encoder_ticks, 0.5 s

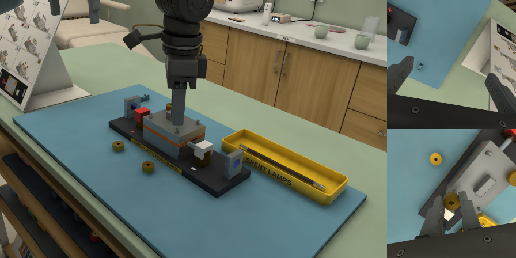R joints 118 28 -127 99 -64 21 -148, 547 -261 974, -1 0 -100, 81 58 0, 23. L joints 121 -7 -128 53 -76 49 146, 626 70 1098, 0 0 -100, 0 100 0, 110. Torso joints 712. Camera 50 -554 1258, 78 40 -48, 49 -87 7
3389,2370,601,3176,1325,2285,366,23,3422,1968,596,2656,1184,2600,3710,110,712

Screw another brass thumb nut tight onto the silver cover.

3385,2359,579,3168,1352,2279,176,14,3421,1969,596,2657,1184,2599,3711,110,712
